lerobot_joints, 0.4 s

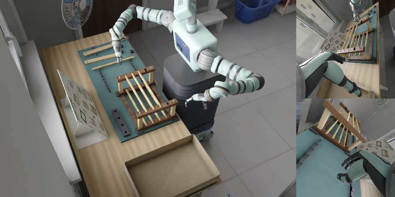R joints 60 73 -46 110 118 -69 -7, 487 -197 120, 0 0 -100, 34 94 0, 23, tips 13 22 105, 18 57 106, 3 57 106. L joints 123 144 -95 118 154 -95 -10, 299 463 281, 0 0 -100, -76 64 -1, 81, tips 13 10 103, 18 -89 104, 3 -90 105. Torso joints 188. Base. Camera 962 1222 1489, -28 -58 -76, -90 43 1
{"right_j1.pos": 60.1, "right_j2.pos": 73.2, "right_j3.pos": -45.7, "right_j4.pos": 110.4, "right_j5.pos": 118.1, "right_j6.pos": -68.9, "right_j7.pos": -6.9, "right_grip.pos": 28, "right_thumb_x.pos": 12.7, "right_thumb_y.pos": 21.5, "right_thumb_z.pos": 104.5, "right_index_x.pos": 17.9, "right_index_y.pos": 56.9, "right_index_z.pos": 105.8, "right_middle_x.pos": 3.0, "right_middle_y.pos": 56.8, "right_middle_z.pos": 105.7, "left_j1.pos": 122.7, "left_j2.pos": 143.8, "left_j3.pos": -94.6, "left_j4.pos": 117.5, "left_j5.pos": 154.5, "left_j6.pos": -95.2, "left_j7.pos": -10.3, "left_grip.pos": 100, "left_thumb_x.pos": 12.7, "left_thumb_y.pos": 10.3, "left_thumb_z.pos": 103.3, "left_index_x.pos": 17.8, "left_index_y.pos": -89.0, "left_index_z.pos": 104.3, "left_middle_x.pos": 3.4, "left_middle_y.pos": -89.5, "left_middle_z.pos": 105.3, "t1.pos": 187.5, "forward.pos": 0.0, "left.pos": 0.0, "turn_left.pos": 0.0}

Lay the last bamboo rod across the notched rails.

{"right_j1.pos": 53.8, "right_j2.pos": 72.2, "right_j3.pos": -42.3, "right_j4.pos": 92.9, "right_j5.pos": 136.2, "right_j6.pos": -82.9, "right_j7.pos": -39.7, "right_grip.pos": 29, "right_thumb_x.pos": 12.9, "right_thumb_y.pos": 20.4, "right_thumb_z.pos": 104.7, "right_index_x.pos": 17.4, "right_index_y.pos": 57.6, "right_index_z.pos": 105.9, "right_middle_x.pos": 3.0, "right_middle_y.pos": 56.7, "right_middle_z.pos": 105.8, "left_j1.pos": 122.7, "left_j2.pos": 143.8, "left_j3.pos": -94.6, "left_j4.pos": 117.5, "left_j5.pos": 154.4, "left_j6.pos": -95.2, "left_j7.pos": -10.3, "left_grip.pos": 100, "left_thumb_x.pos": 12.7, "left_thumb_y.pos": 10.3, "left_thumb_z.pos": 103.3, "left_index_x.pos": 17.8, "left_index_y.pos": -89.0, "left_index_z.pos": 104.3, "left_middle_x.pos": 3.4, "left_middle_y.pos": -89.5, "left_middle_z.pos": 105.3, "t1.pos": 187.5, "forward.pos": 0.0, "left.pos": 0.0, "turn_left.pos": 0.0}
